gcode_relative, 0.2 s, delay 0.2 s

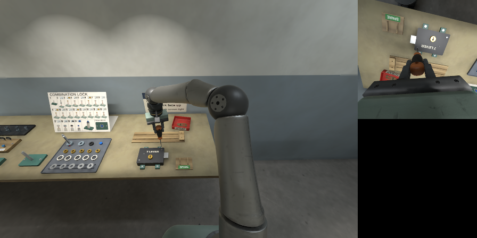R 543 269 211, -2 -1 -100, -31 95 -1, 31. Camera 16 150 750, 76 1 -65, 1 -100 0

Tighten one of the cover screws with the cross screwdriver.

G91 G1 X-0.7 Y-0.1 Z-0.1 A0.0 B0.0 C-25.4 S22.4
